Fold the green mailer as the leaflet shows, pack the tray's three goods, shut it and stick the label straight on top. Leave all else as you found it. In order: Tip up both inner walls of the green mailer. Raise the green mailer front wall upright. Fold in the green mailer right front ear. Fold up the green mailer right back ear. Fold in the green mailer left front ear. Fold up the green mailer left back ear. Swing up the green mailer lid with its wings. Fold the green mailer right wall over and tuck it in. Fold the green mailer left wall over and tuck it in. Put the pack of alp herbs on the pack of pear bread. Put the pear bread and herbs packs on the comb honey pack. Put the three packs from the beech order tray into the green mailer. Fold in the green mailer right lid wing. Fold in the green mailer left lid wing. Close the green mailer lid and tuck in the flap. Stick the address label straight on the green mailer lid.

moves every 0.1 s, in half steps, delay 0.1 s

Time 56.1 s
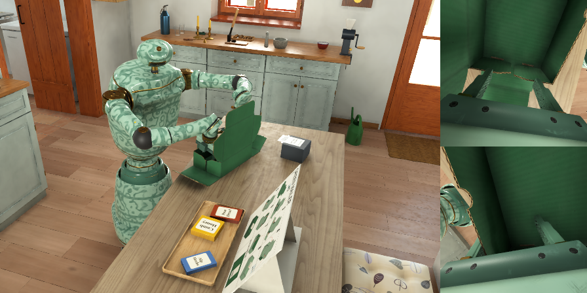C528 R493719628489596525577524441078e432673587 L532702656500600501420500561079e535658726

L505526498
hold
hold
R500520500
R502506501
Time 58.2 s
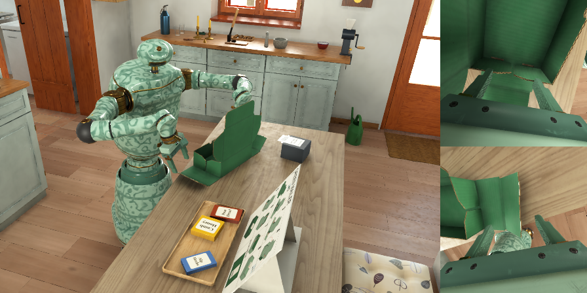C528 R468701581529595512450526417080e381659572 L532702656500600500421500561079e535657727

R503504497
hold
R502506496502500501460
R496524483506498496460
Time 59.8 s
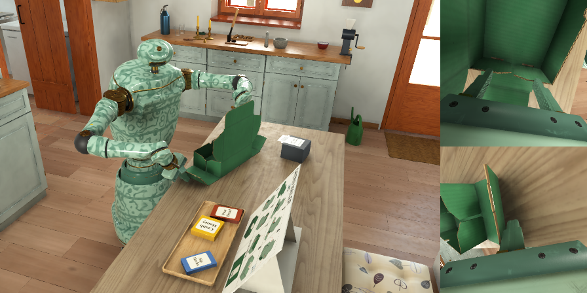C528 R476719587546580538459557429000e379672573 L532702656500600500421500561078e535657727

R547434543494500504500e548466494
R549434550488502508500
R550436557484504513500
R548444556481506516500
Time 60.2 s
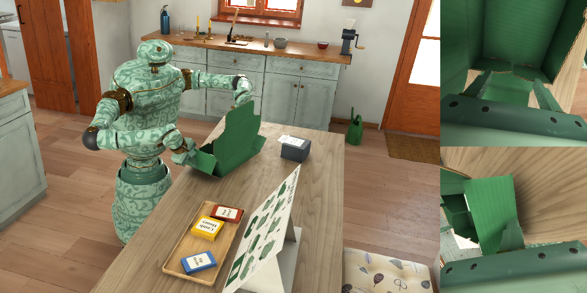C528 R484705596544583534457553427000e389665572 L532702656499600501420499561079e535658727

R547452556475506518500
R541466549473506519500
R534478540475506518500
R521490522485504511500
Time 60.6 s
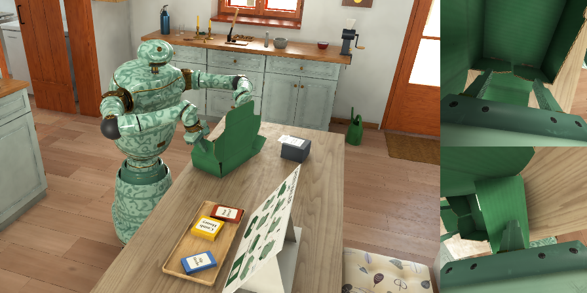C528 R493695608534592518449534421000e407653575 L532702656499600501420499561079e535658727

hold
hold
hold
R505520487479504504540
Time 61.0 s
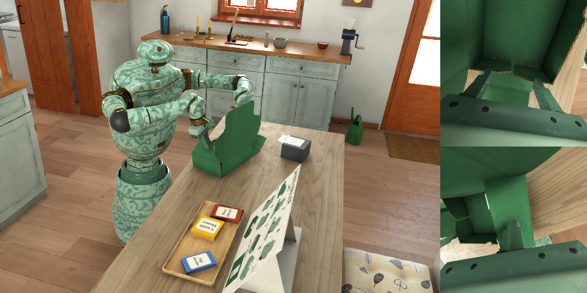C528 R496693611530595511446526420000e413649577 L532702656499600501421499561079e535658727

R508536475458506507540
R514540482458506502540
R516540492468506498533
R515548495479504494500
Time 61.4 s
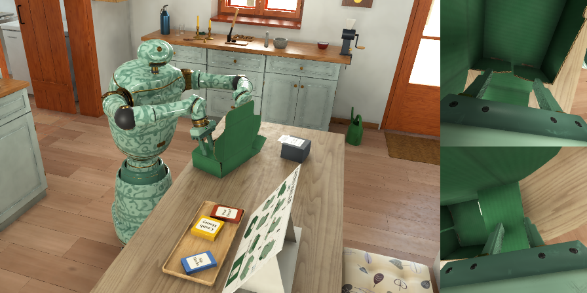C528 R497699608527596489443507418040e418647580 L532702656499600500421499561079e535658727

R516558493484502487500
R515556491488502487500
R512548492490500487500
R509528495
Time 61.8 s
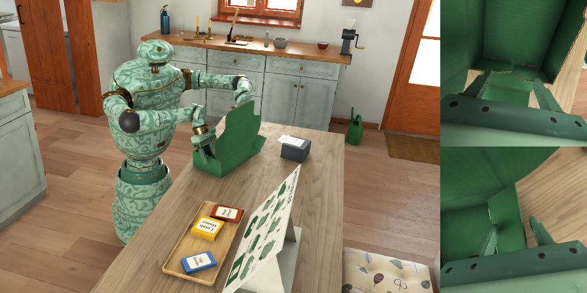C528 R499709607534591476441501419060e421652580 L532702656499600500421499561079e535658727

R503514497
hold
hold
R500516494500500500460
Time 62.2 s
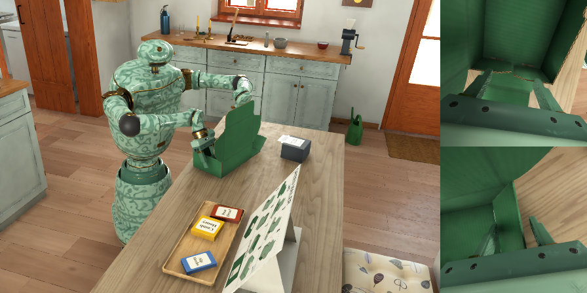C528 R500712606537589474441501419060e421654580 L532702656500600500421499561079e535658727

R497528490500500500460
R496530488499500502472
R496530490
R499534493
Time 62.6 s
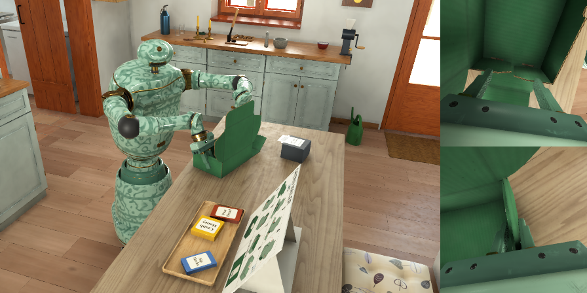C528 R499715605538589474441501419019e420656579 L532702656500600500421500561079e535658727

R500534494
R500530494499500502500
R499532491496500505500
R498532488493500506500
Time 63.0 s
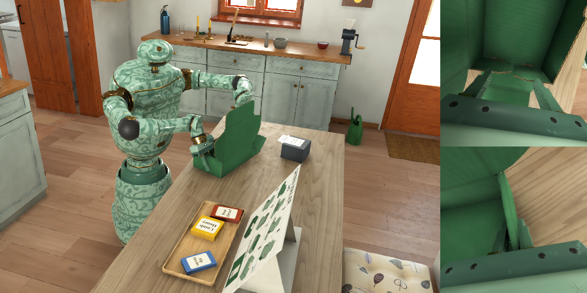C528 R499718605537589473441500419017e420658579 L532702656500600500421500561079e535658727

R497528486491500507500
R497526486490500504500
R499524487490500503500
R499524487490500503500
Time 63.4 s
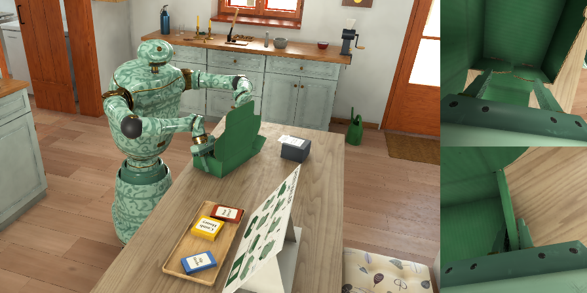C528 R498719605532590469441493419018e422657580 L532702656499600500421499561080e535658727

R497524486490500503500
R498524484490500504500
R496524483488500504500
R496524483488502504507
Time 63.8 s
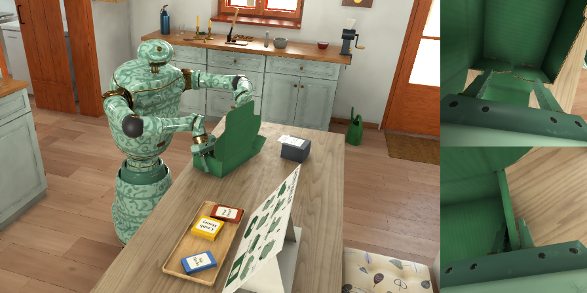C528 R498719604530589467442490419019e423656581 L532702656499600500421500561080e535658727

R496524483487502506500
R495526481487502506500
R495530481
R496534483494502500500
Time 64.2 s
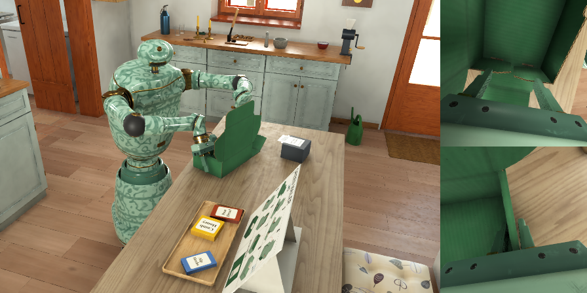C528 R497719604528589464443485419020e425656582 L532702656499600500421500561080e535658727

R497538486497504497500
R499540487500504496500
R500540489500502494500
R501540487
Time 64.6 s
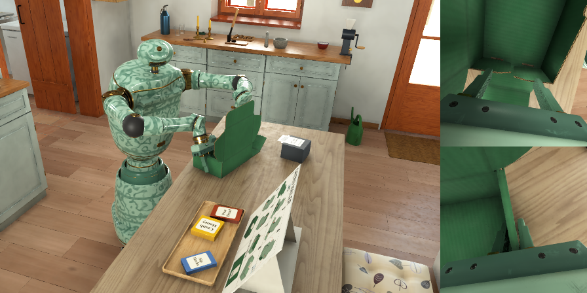C528 R498719604529590466442489419017e424656581 L532702656499600500421500561080e535658727

R501538487498500495500
R501538487
hold
hold
R503538488496500494500
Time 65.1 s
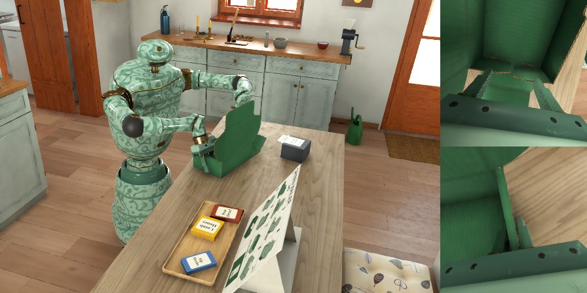C528 R498720604529590468441490420017e424657581 L532702656500600500421500561080e535658726

R503540488497500492500
R504540491499500491500
R504540491499500491500
hold
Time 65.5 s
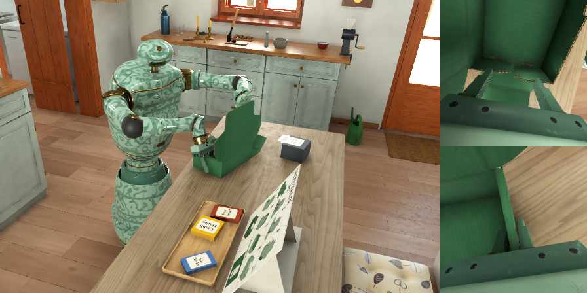C528 R498720605530591470441493420017e423657581 L532702656500600500421500561080e535658726

hold
R505520489
R505502489
R507494492497498490500
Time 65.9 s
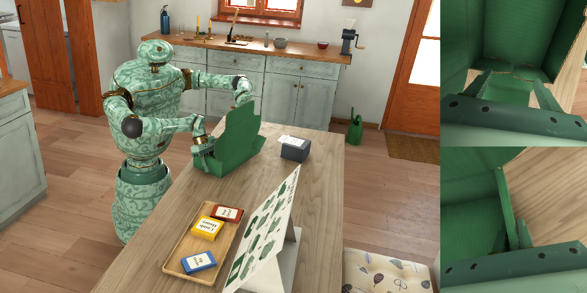C528 R498719605530590470441493420017e423657581 L532702656499600500421499561080e535658727

R508494497504498491500
R505496498
hold
hold
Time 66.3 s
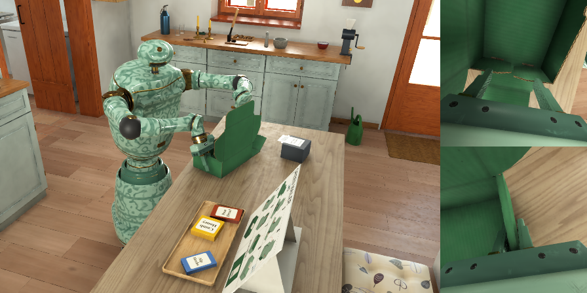C528 R498718604534589471441497420016e421657580 L532702656500600500421500561079e535658727

hold
R504504500503500497503
R506504502506500496500
R504504502506500496500
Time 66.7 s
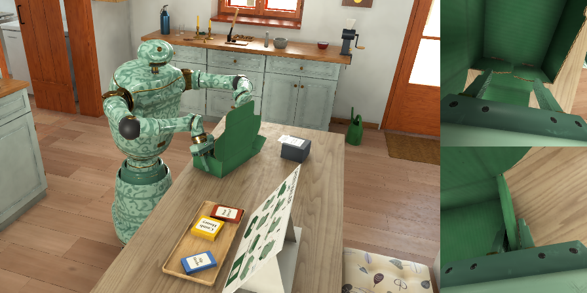C528 R499718605536589472441499419020e420657579 L532702656500600500421500561079e535658727

R503506499
R501514498
R501522498499500502500
R502526496
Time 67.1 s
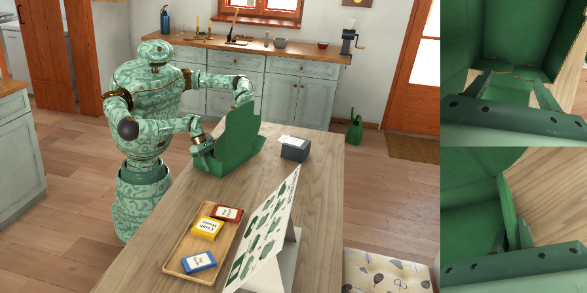C528 R499718605537589474441501419020e419658579 L532702656500600500421500561079e535658727

R500528496497500503500
R500526494492500503500
R499526491491500505500
R499526491491500505500
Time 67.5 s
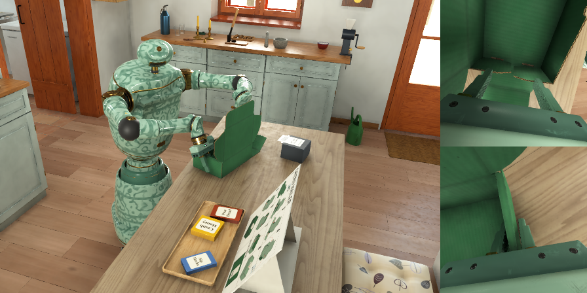C528 R499719605535589473441499419021e420659579 L532702656500600500421500561080e535658727

R499526491490502504500
R497526490
R497526490490502504500
R498526488
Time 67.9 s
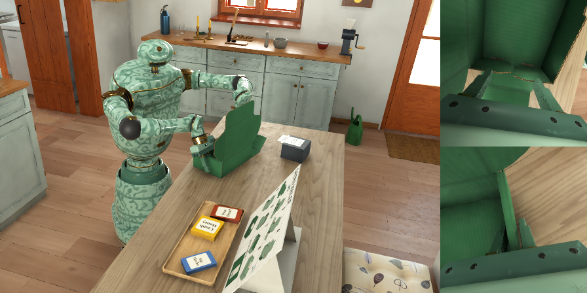C528 R498719605534589471442496419022e421658580 L532702656500600500421500561080e535658727

R496526488490504504507
R496526488489504506500
R496526488489504506500
R496526488489504506500
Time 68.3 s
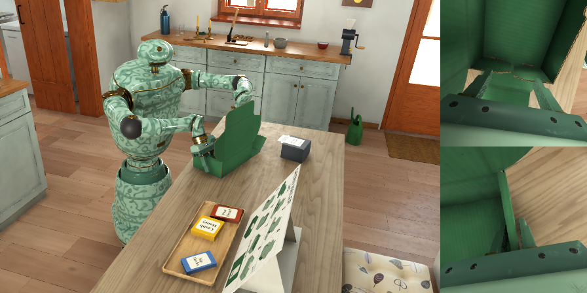C528 R498719604533589469443493418023e422658580 L532702656500600500421500561080e535658727

R494526487489504506500
R494526487489504506500
R494526487489504506500
R494526487490502504500
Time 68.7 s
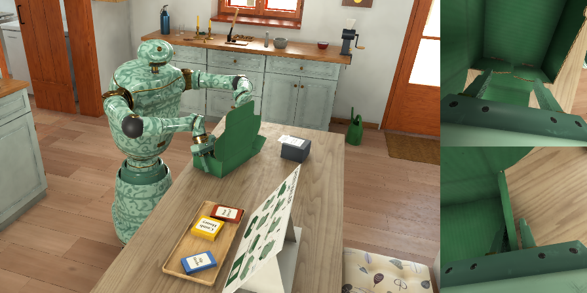C528 R498719604530589466442489419023e423657581 L532702656500600500421500561080e535658727

R494526487490502504500
R494526487489502506500
R495526485487502506500
R493526484487504506500
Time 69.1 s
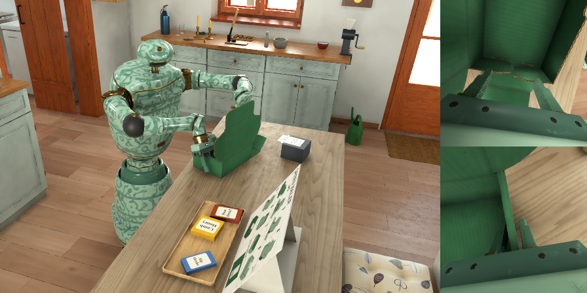C528 R498719604529589464443486419023e424656581 L532702656500600500421500561080e535658727

hold
R493526484490504504500
R493526484487502506500
R493526484487502506500
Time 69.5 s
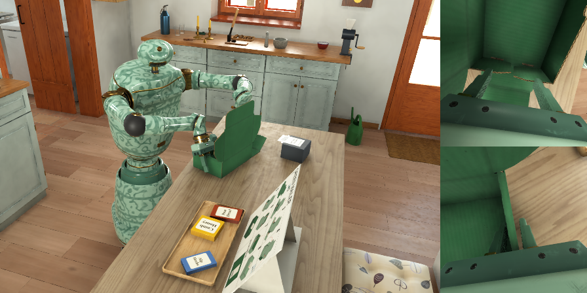C528 R497719603527588462443483420024e425655582 L532702656499600500421500561080e535658727

R492526484487504506500
R492528482
R492532482
R492536484495504502500
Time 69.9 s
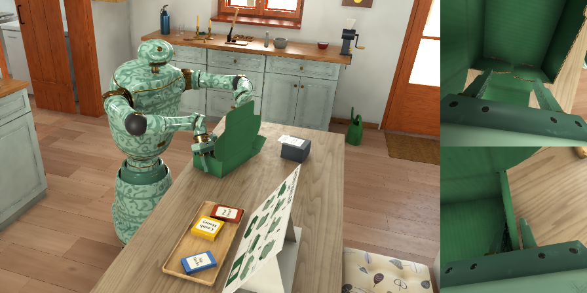C528 R497719603527588460443481420024e426655582 L532702656499600500421500561080e535658727

R493540484497504501500
R494542487498504499500
R496542488499502497500
R496542488499502497500
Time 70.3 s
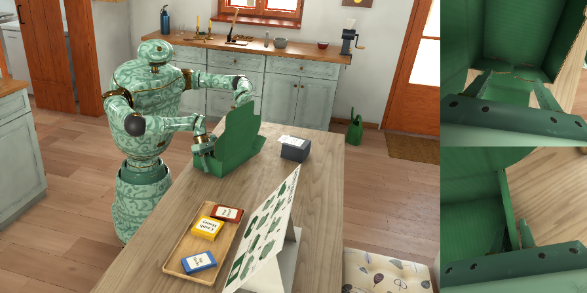C528 R497719604527589463442484420022e425656582 L532702656499600500421500561080e535658727

hold
hold
hold
R497538486495500496500
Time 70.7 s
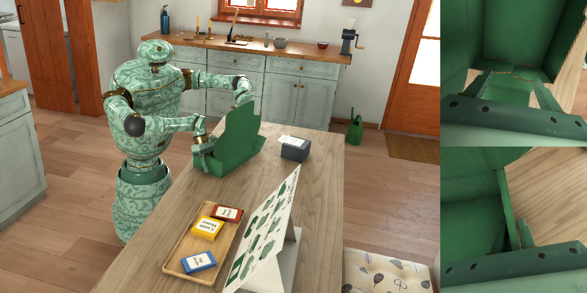C528 R497720604527590464442485420021e425656582 L532702656500600500421500561080e535658727

R501538487497500492500
R501538487497500490500
R503538488499500491500
hold
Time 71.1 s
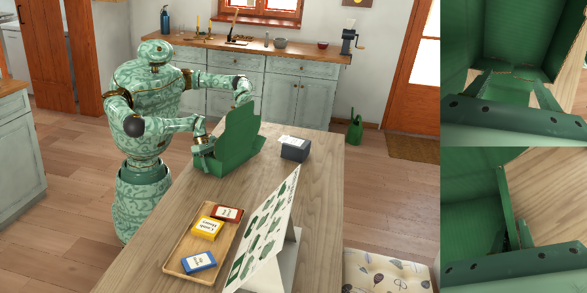C528 R497720604527590466442488420020e424657582 L532702656500600500421500561080e535658727

hold
hold
L497522490
L493514486
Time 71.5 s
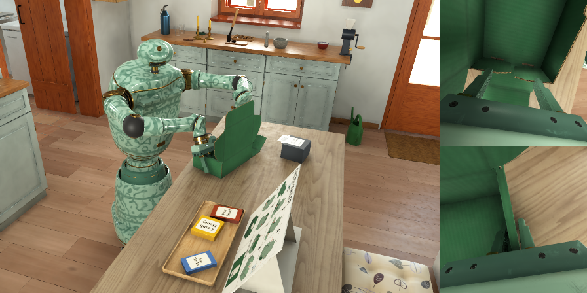C528 R497720604528590467441489420020e424657581 L532702656500600500421500561080e535658727

R501538487 L490498487
L494480498503496503500
L506472517498484506500
L517476539493468506500
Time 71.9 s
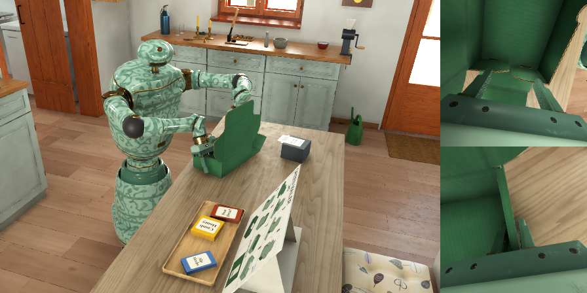C528 R497720604528590468442489420020e424657581 L530699655499600501419498559080e534656725

L527486556490448509500
L535492564488432513500
L537498563488424514500
L538506554490422513500
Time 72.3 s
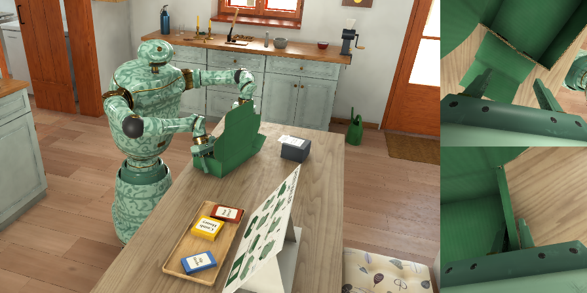C528 R497720604528590468442489420020e423657581 L536696668493599490402495521080e537653741

L539512548492420514500
L540514546492420514500
L541514547490420513500
L542514545490422513500
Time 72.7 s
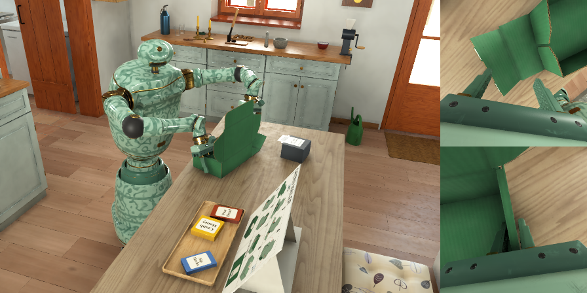C528 R497720604528590468442489419020e423657581 L544697679492597478408485464080e536654759

L539512542493428512500
L531510534494440510500
L520508519495464507500
hold
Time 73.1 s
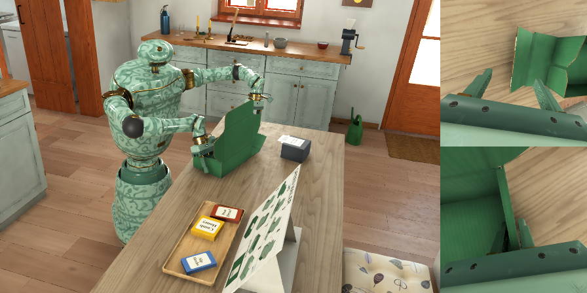C528 R497720604528590468442489419020e423657581 L551699688497595469437474427080e533656773

L503504497502498501500
hold
L502502496
L503506497500502500460
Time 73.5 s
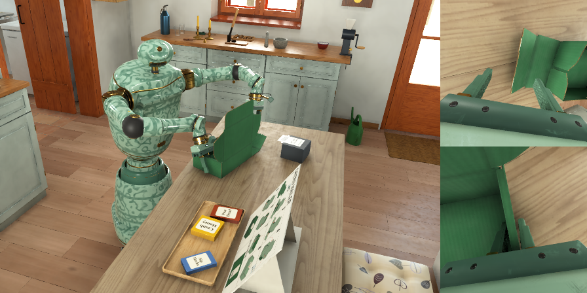C528 R497720604528590468442489419020e423657581 L551700689497595469439474425080e533656774

L512524507494502504460
L522544515487502510460
L521562517485502511460
L514572512485504511500
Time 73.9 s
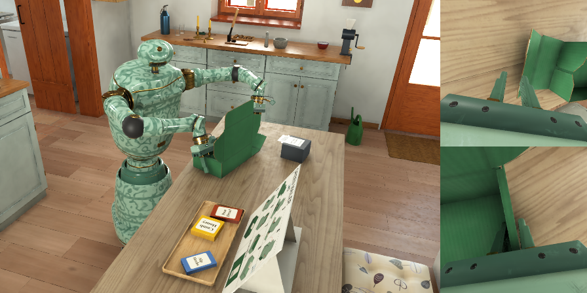C528 R497720604528590468442489419020e423657581 L554705691493593463439467428013e531659777

L504568500487504512500
L494556487487502512500
L480540468485502511500
L472520452485502511500
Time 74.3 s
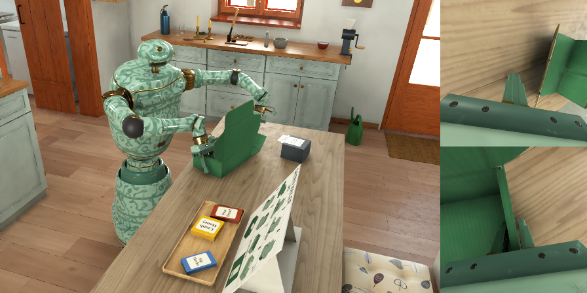C528 R497720604528590468442489419020e423657581 L554719691484587454441454433000e530666780

L468504442485504511500
L468494435487504510500
L471478439491502507500
L474460442494500504500e512486470
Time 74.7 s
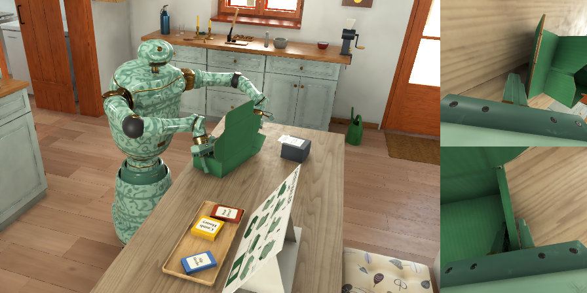C528 R497720604528590468442489419020e423657581 L547718680477581446443444440000e531669776

L475444445500500500500e514472465
L474436442506498496500
L465434436512498492500
L460438434518496488500
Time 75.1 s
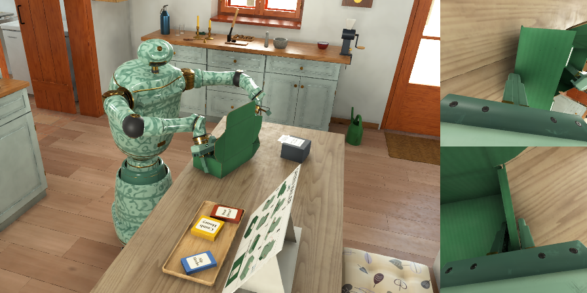C528 R497720604528590467441489420020e423657581 L541705669478582447443445439000e534664769

L462446435522494483500
L465454438525494482500
L469466444525494480500
R502538490494500493497 L473478455525494482500
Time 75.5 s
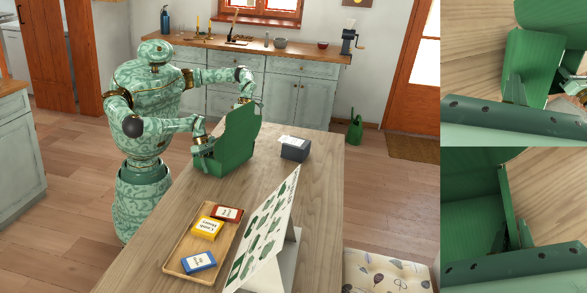C528 R497720604528590467441489420020e423657581 L532694656490591460440463429000e537653752

R502538490494500493496 L485492472515496489500
R502538490493500495490
L503502497
hold
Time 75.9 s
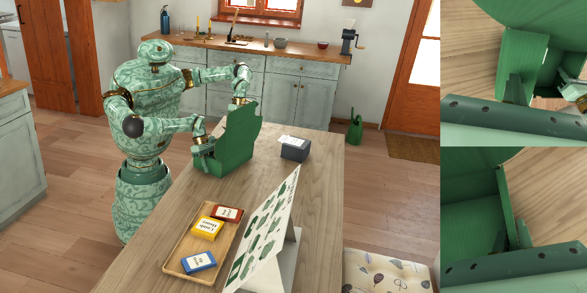C528 R497720604528590467440490421016e423657581 L529692652497595469439474425000e536645741

R503538488493496495503 L502502494
hold
hold
R502538490
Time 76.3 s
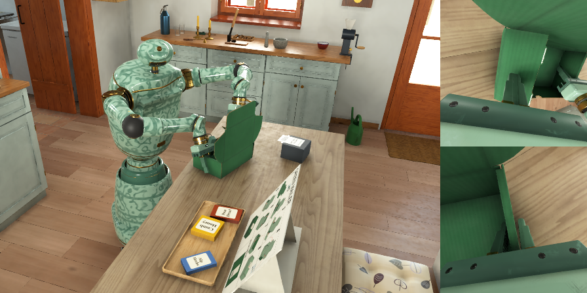C528 R497720604528590467441490420019e423657581 L529692652497595468439473425000e536645741

hold
L502504494
hold
hold
hold
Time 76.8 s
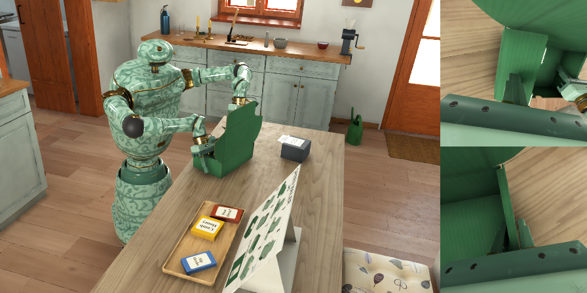C528 R497720604528590467441489420019e423657581 L529692652497595468439473425000e536645741

L513520494511498479540
L523538492518496460540
L518542488516496461540
L510542485508496471521
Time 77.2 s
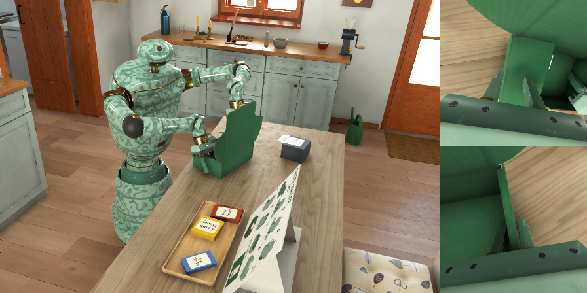C528 R497720604528590468441489420019e423657581 L531696652515596476437491423048e535643736

L510546487498496478500
L510556487493498480500
L512556487491500485500
L509550489492500488500
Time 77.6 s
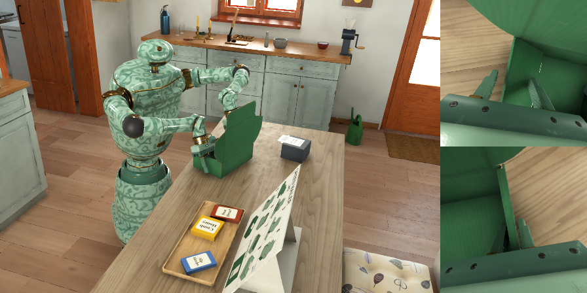C528 R497720604528590468441489420019e424657581 L533706649531592475438499421059e534645732

L507530494494500493500
hold
L503504497
hold
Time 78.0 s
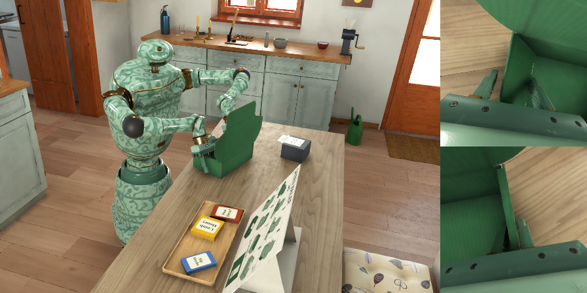C528 R497720604528590468441489420019e424657581 L533711649535589471438499421060e535650732

L503506497501500498460
L506516500501500498460
L509526504502500501471
L506530502
L504536502
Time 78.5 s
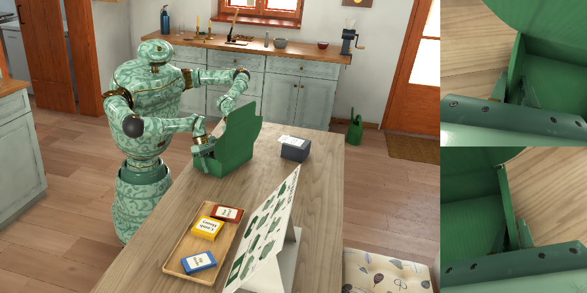C528 R497720604528590467441489420019e423657581 L534712649536589471439499421023e536651732

L504540502
L504538500e500514494
L504532500503500499500
L506532500505500498500
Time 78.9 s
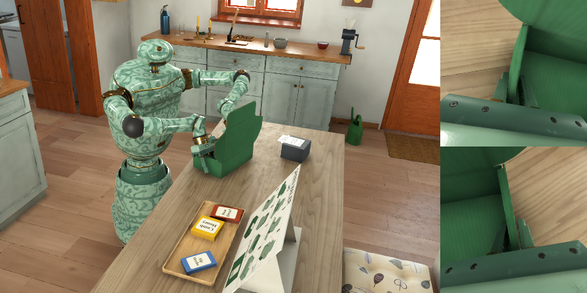C528 R497720604528590468441489420019e424657581 L535716650535589471439499421020e536653732

L507532503508500497500
L509528504509500493500
L511526505508500490500
L510526502506502491500
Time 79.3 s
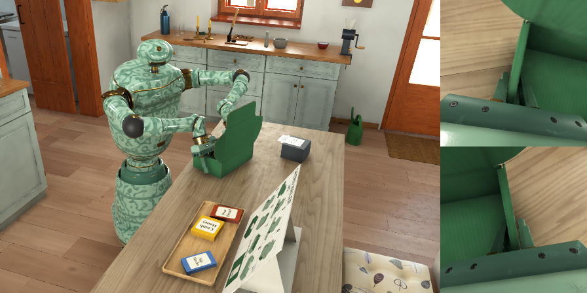C528 R497720604528591468441489420019e424657581 L535717651537590477439505421020e535652730

L510526502505502493500
L510524502503502493500
L512524503506500491500
L513524505506500491500
